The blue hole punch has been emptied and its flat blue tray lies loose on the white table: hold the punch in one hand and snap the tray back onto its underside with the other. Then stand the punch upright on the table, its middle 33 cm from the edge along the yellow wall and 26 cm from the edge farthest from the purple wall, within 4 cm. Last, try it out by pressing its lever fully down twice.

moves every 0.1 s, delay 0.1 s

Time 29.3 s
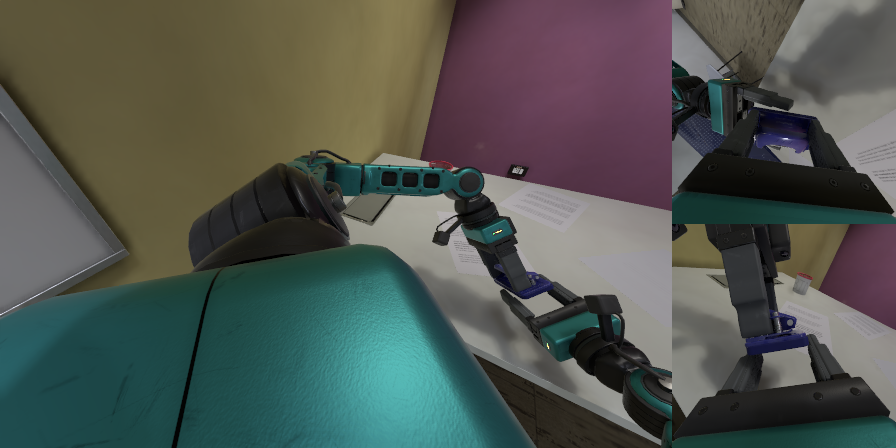C538 R596598325496526596588455516071e574572203 L590594325546572448512553584069e491552355

L500499501
R501501495 L495495507501500500500
R503503490 L489492516503500501500
R505505483 L481499529506501505500
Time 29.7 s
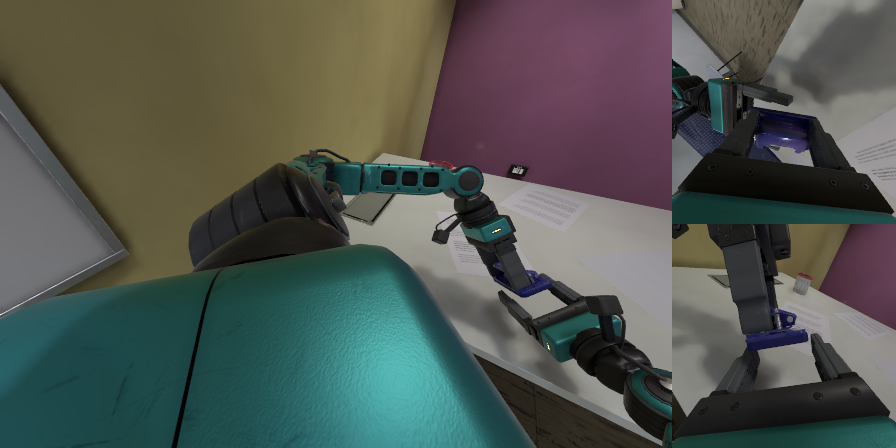C538 R597598323495526596588455516072e575573201 L588593327546573449512552585069e489550356

R507504478 L475508542510501509500
R506501475 L473513548513501511500
R503497474 L473514548513502511500
R501495474 L474514548513502511500
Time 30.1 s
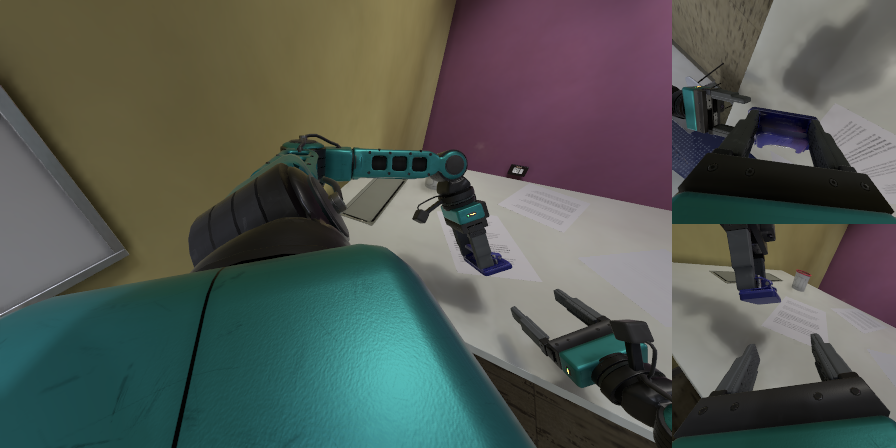C538 R599599315496526596588455516072e577574193 L579596343537583459508541591069e486545357

R501493474 L473514548513502511500
R501493474 L473514548513502510500
R501493475500500500500 L473514548514501510500
R501493475 L473513549514501511500
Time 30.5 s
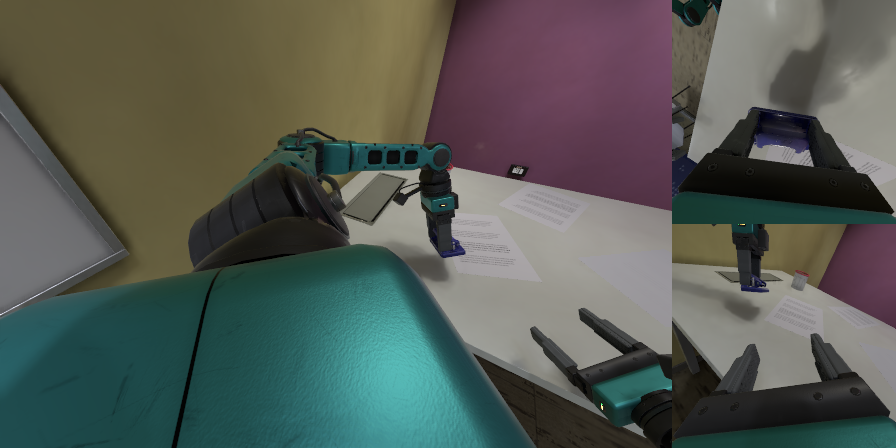C538 R600596302496526596588455516072e582572177 L566603367519595477505522597069e485543358

R501493476 L474513548513502511500
R500496485 L476514544512502510500
R500498496 L479516539511501509500
L486520525507501506500
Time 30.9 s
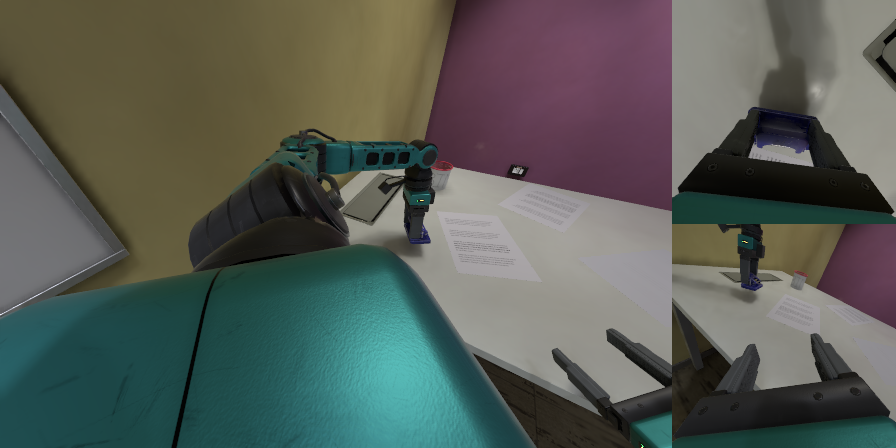C538 R600594294496526596588455516072e582571170 L555609387504600495505505600069e487545358

L495522510
L499519502502500500500
L500512501
L500505500500500500500
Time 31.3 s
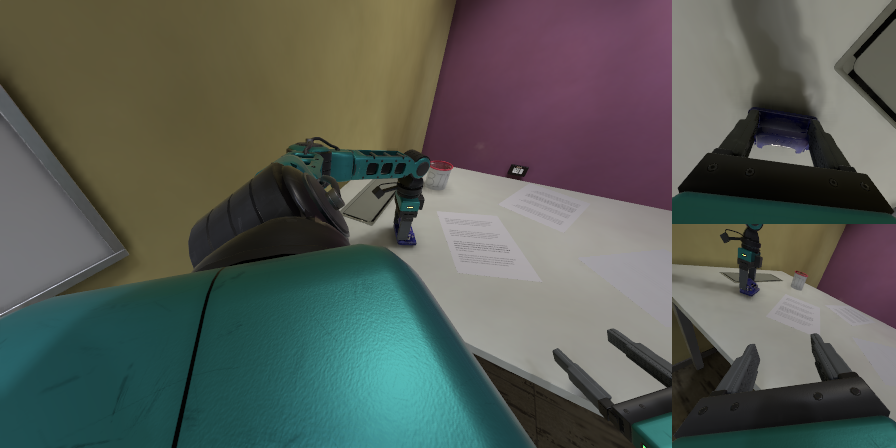C538 R600594294496526596588455516072e582571171 L552617391500600500506500600069e488548357

L501501500
L501500499
hold
L500500500500500500511
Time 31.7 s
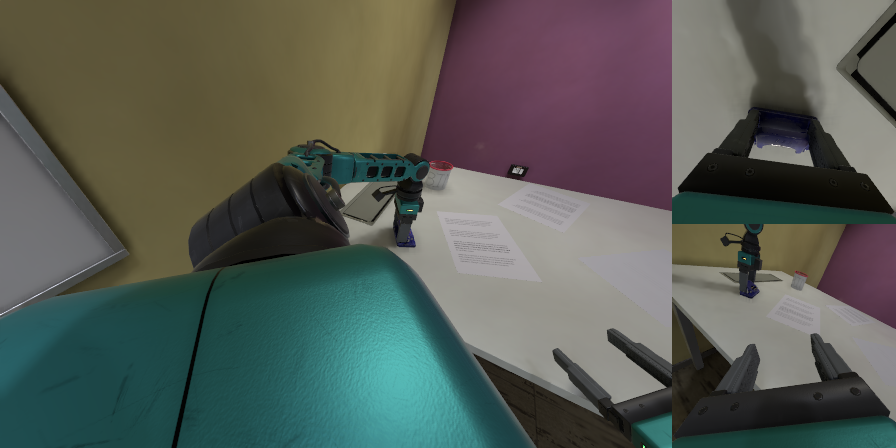C538 R600594294496526596588455516072e582571171 L552618391500600500506500600069e489548357

hold
hold
hold
hold
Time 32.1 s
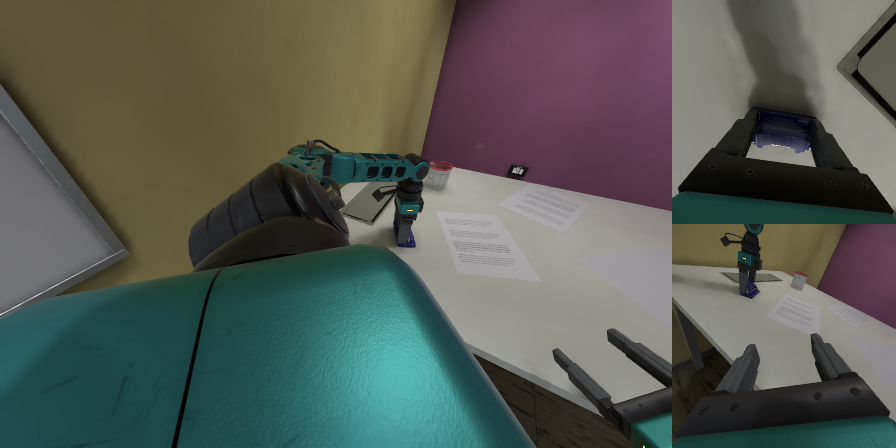C538 R600594294496526596588455516072e582571171 L552618391500600500506500600080e489548357

hold
L499497500
L497480500
L495465501
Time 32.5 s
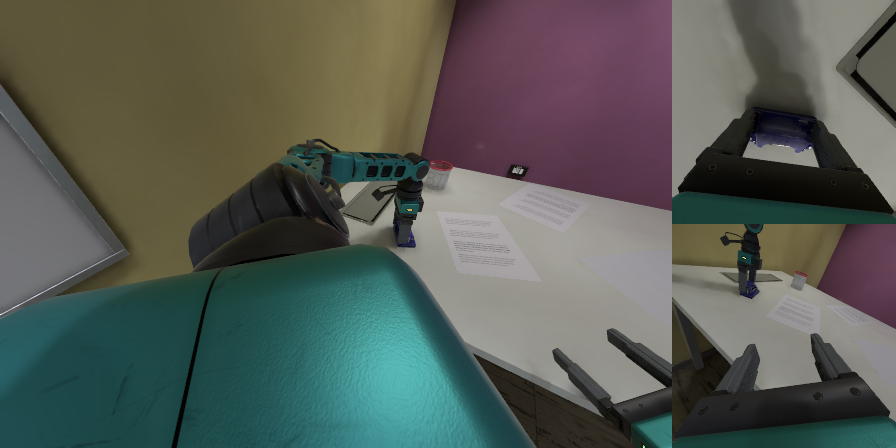C538 R600594294496526596588455516072e582571171 L552617391500600500506500600080e489548357

L496473501
L498491500
hold
L500500500500500500460
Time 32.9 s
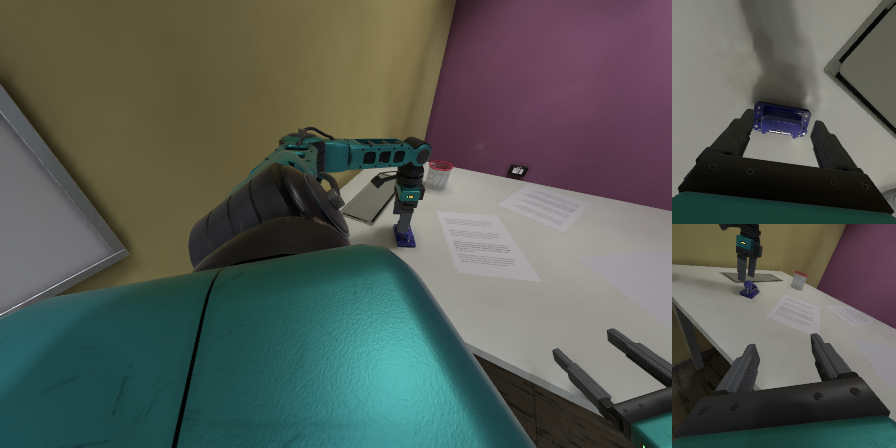C538 R600594294496526596588455516072e582571171 L551607392500600500506500600080e486543358

L500500500500500500460
L500500500500500500460
hold
L500500500500500500460
L500501500500500500460
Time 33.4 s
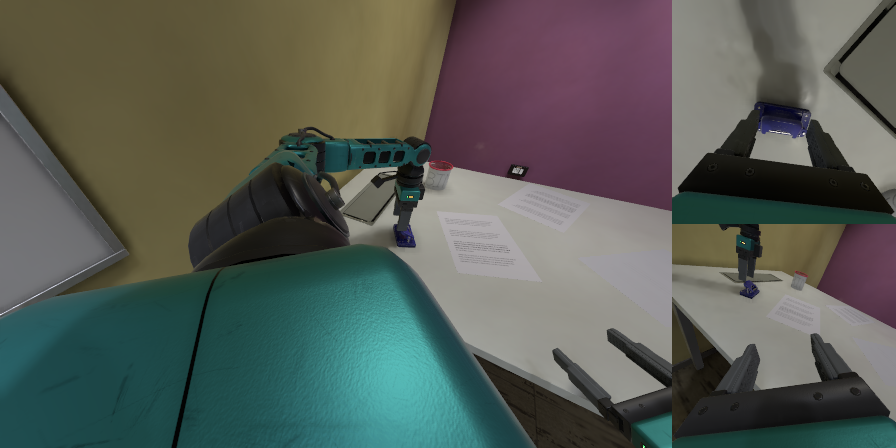C538 R600594294496526596588455516072e582571171 L551607392500600500506500600057e486543358

hold
hold
hold
hold
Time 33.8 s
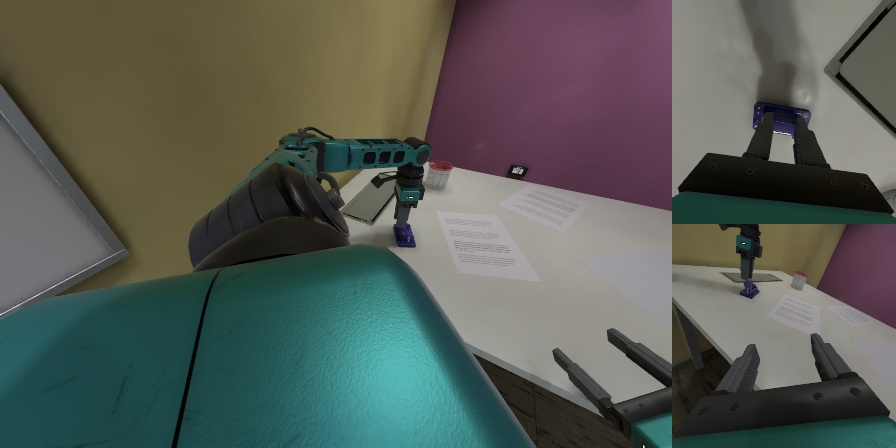C538 R600594294496526596588455516072e582571171 L551608392500600500506500600022e486543358

hold
hold
L500504500
L500508500
L498510500
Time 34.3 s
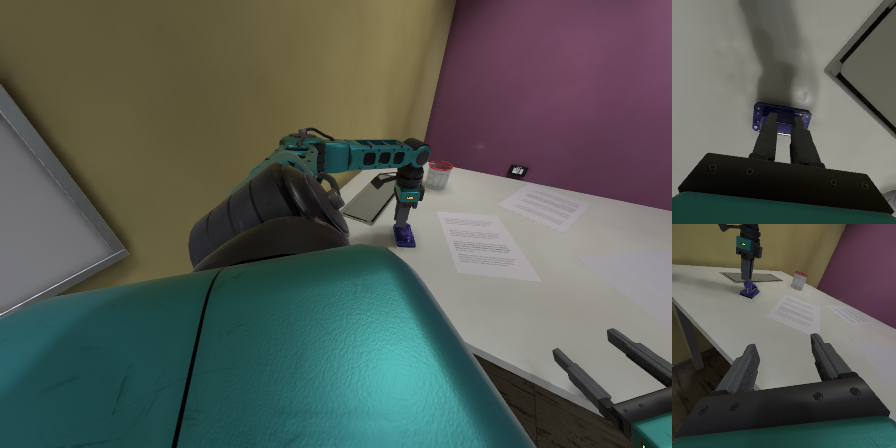C538 R600594294496526596588455516072e582571171 L551609392500600500506500600022e486544358

L496510500
L495511500
L496512500
L497511500
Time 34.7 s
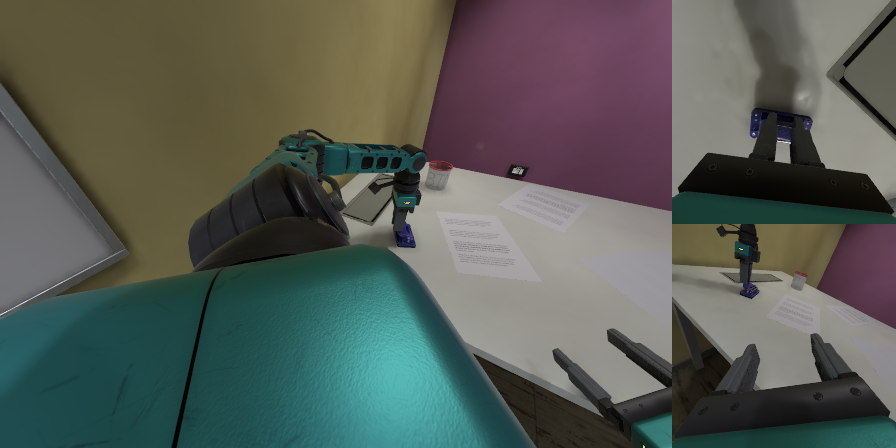C538 R600594294496526596588455516072e582571171 L549613392500600500506500600022e485544358

L498510500
L498509500
L499509500
L499508500
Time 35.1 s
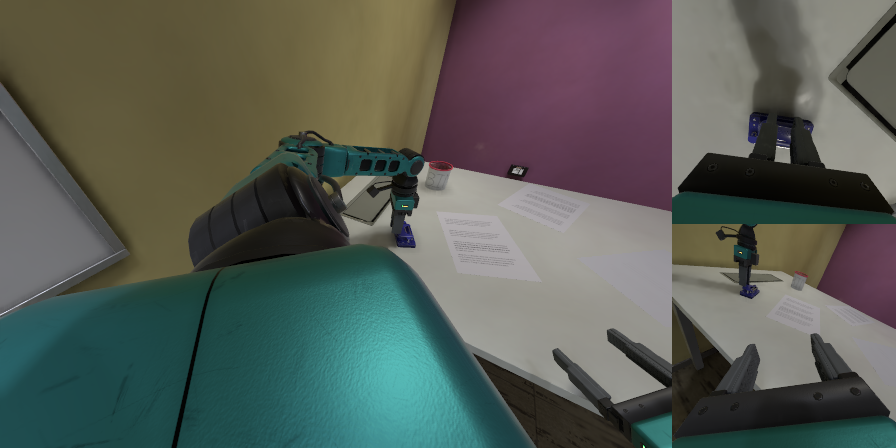C538 R600594294496526597588455516072e583571171 L549615392501600500506500600022e485544358

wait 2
L500502500
L501496500
L503491500
R500500500 L505488499
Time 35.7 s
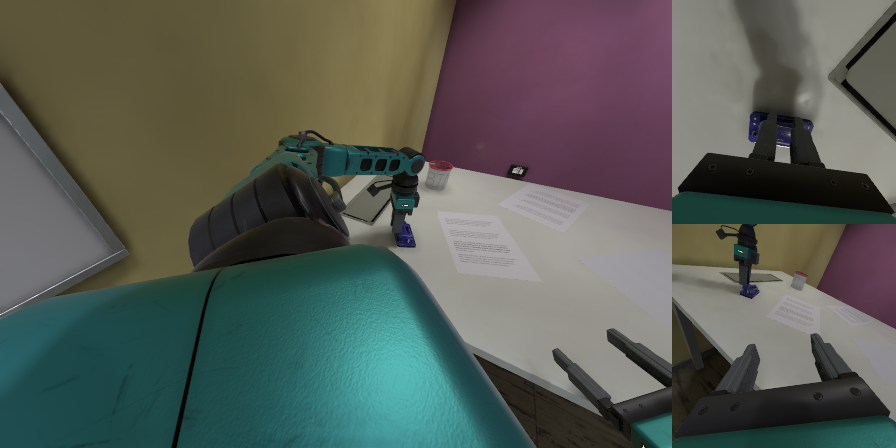C538 R600594294496526596588455516072e582571171 L549613392500600500506500600022e485544358

L504489499
L502492500
L502498500
L501504500
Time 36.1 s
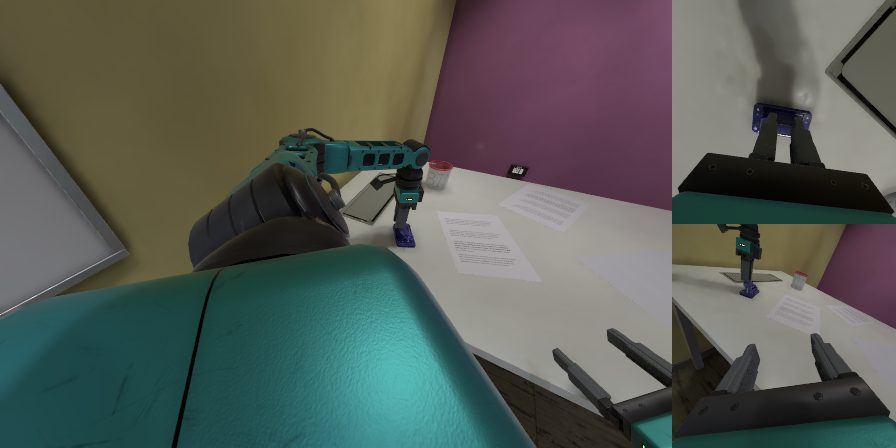C538 R600594294496526596588455516072e582571171 L550609392500600500506500600022e486543358

L498508500
L496510501e498498500
L495511500e497497500
L496511500
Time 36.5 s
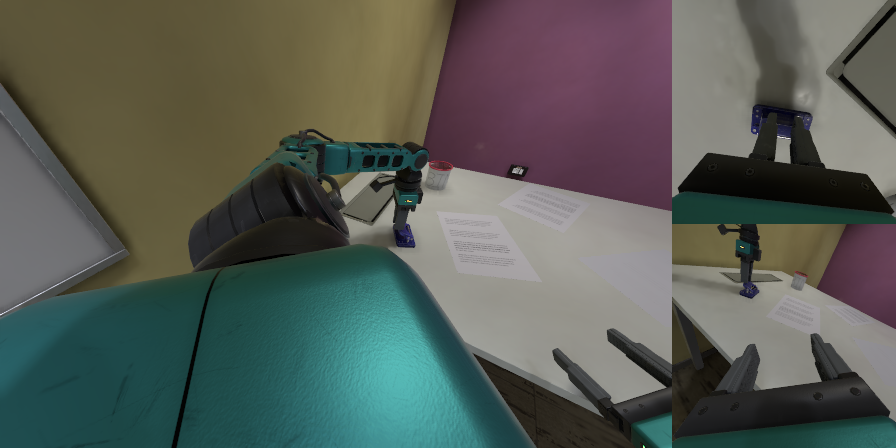C538 R600594294496526596588455516072e582571171 L550611392500600500506500600022e486543358

L496511500
L497510500
L498509500
L498509500
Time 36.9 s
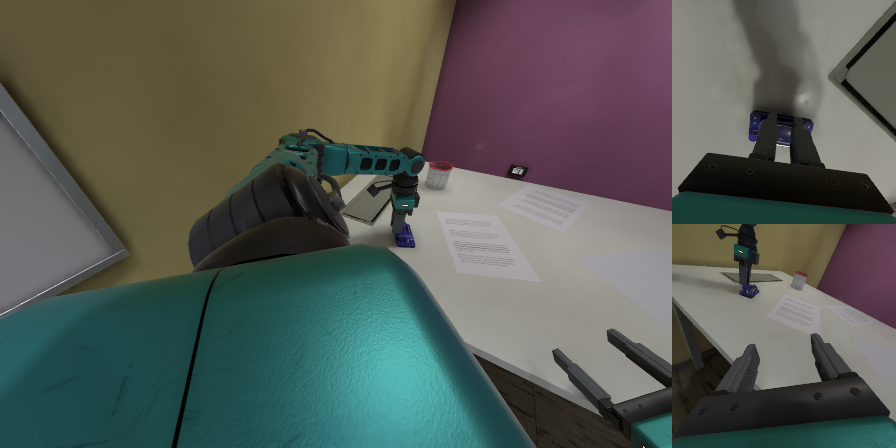C538 R600594294496526596588455516072e582571171 L549614392501600500506500600022e485543358

hold
hold
L500502500
L501496500
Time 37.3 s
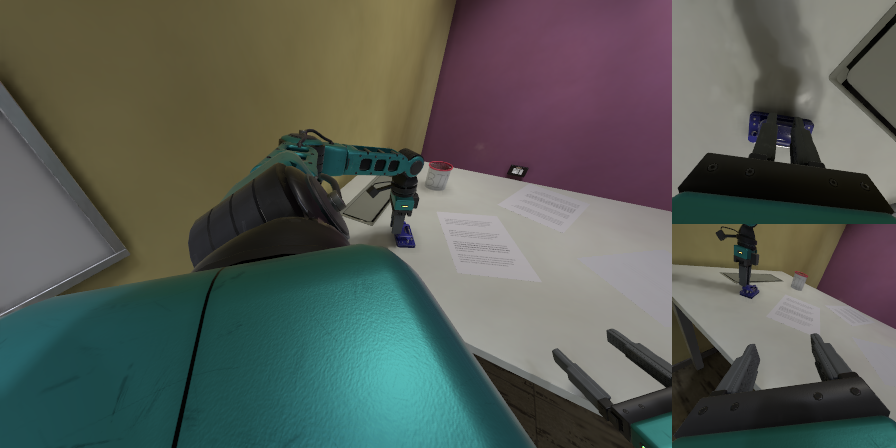C538 R600594294496526596588455516072e582571171 L549614392501600500506500600022e485543358

L503491500
L505486499500500500540
L502476496500500500540
L497464491500500501540
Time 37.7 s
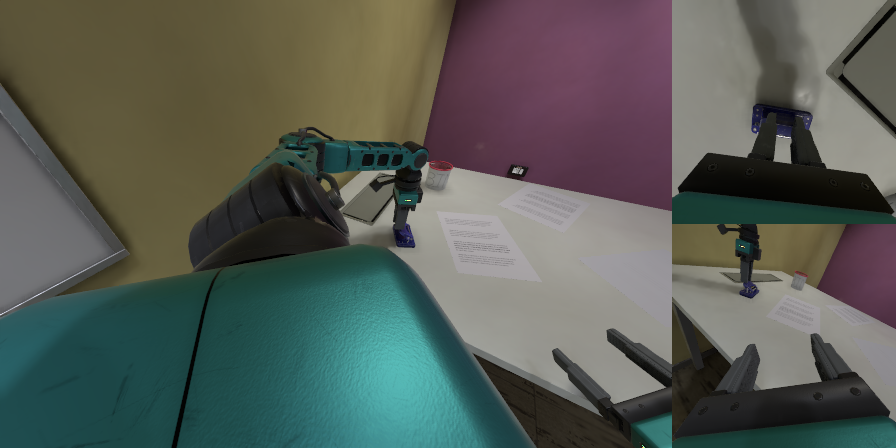C538 R600594294496526596588455516072e582571171 L550607391500600500506500600033e485541358

L492459485500500500540
L489463480500500500540
L490472481500500500540
L492479485500500500534
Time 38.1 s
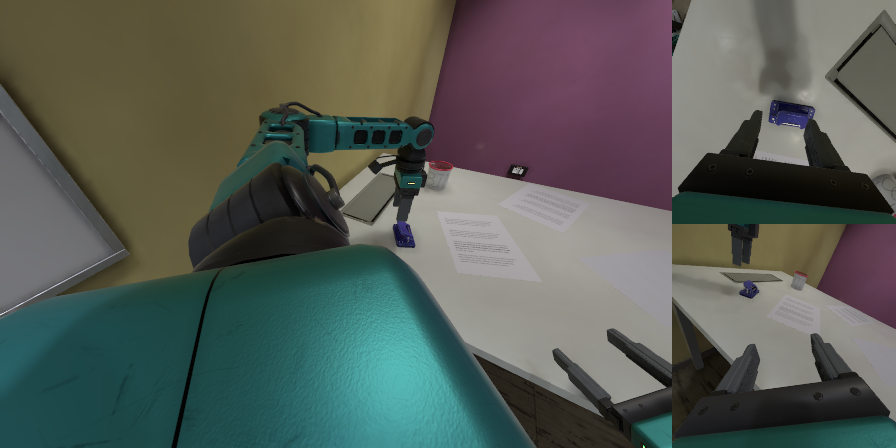C538 R600594294496526596588455516072e582571171 L546592384500600501506499600069e477530358

L495487491
L497493495
L499497498
hold
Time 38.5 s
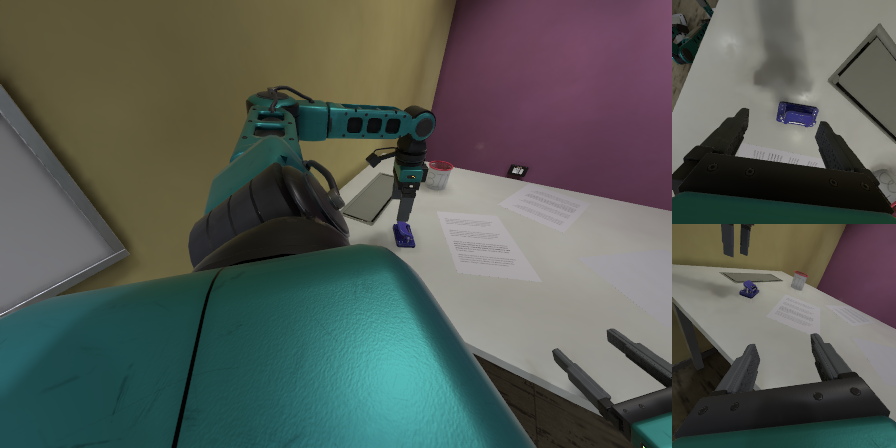C538 R600594294496526596588455516072e582571171 L545588381500600501506499600094e475526357

hold
hold
hold
hold
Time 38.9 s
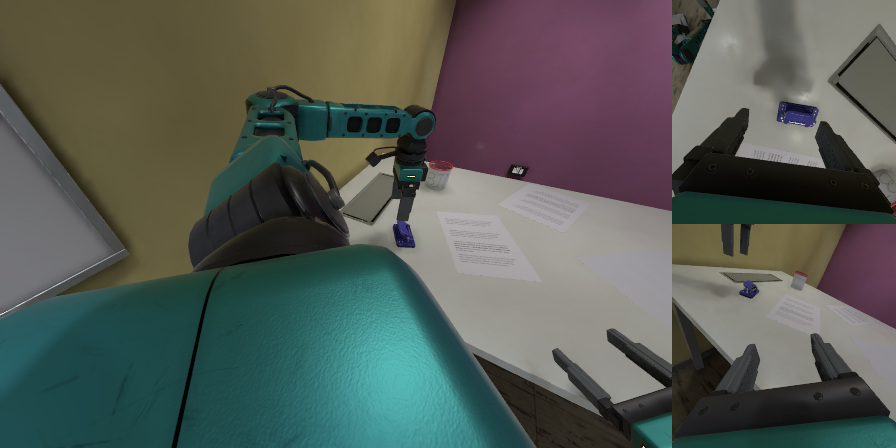C538 R600594294496526596588455516072e582571171 L545588381500600500506500600094e475526357

hold
hold
hold
hold
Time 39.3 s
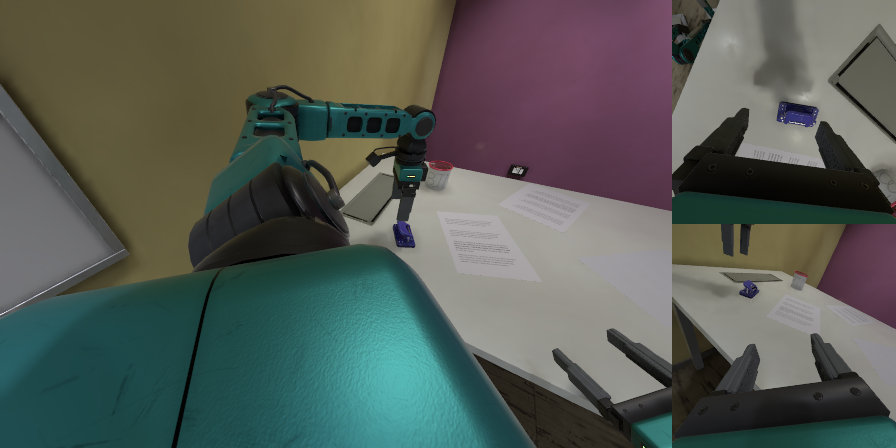C538 R600594294496526596588455516072e582571171 L545588381500600500506500600094e475526357

done
